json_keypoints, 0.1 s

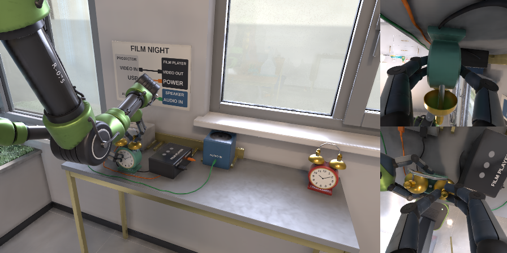R 545 8 155, 22 12 -97, 49 -87 0, 5, tips 0 -13 145, 12 10 146, -12 10 146. L 537 63 66, 16 -90 -42, 98 18 0, 44, tips 0 30 145, 12 -30 146, -12 -30 146. Base. Camera -94 -657 578, 78 49 -38, 54 -84 2
{"right": {"points": [519.5, -6.3, 271.1, 539.2, 19.4, 154.9, 551.7, -2.7, 154.9], "thumb": [0.0, -12.5, 145.3], "index": [11.5, 9.8, 146.0], "middle": [-11.5, 10.1, 146.4]}, "left": {"points": [518.0, 170.9, 115.7, 568.6, 69.0, 65.9, 505.9, 57.8, 65.8], "thumb": [0.0, 30.3, 144.7], "index": [11.5, -30.4, 146.1], "middle": [-11.5, -30.3, 145.7]}, "base": [0.0, 0.0, 0.000]}

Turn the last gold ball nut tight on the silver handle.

{"right": {"points": [515.9, 11.6, 270.9, 547.1, 19.3, 154.8, 545.9, -0.7, 154.9], "thumb": [0.0, -2.1, 140.7], "index": [11.5, 3.2, 143.5], "middle": [-11.5, 2.1, 143.8]}, "left": {"points": [517.0, 170.5, 111.3, 560.1, 67.6, 60.8, 511.9, 59.0, 60.8], "thumb": [0.0, 4.2, 136.5], "index": [11.5, -6.6, 139.1], "middle": [-11.5, -6.4, 138.1]}, "base": [0.1, -0.1, 0.000]}
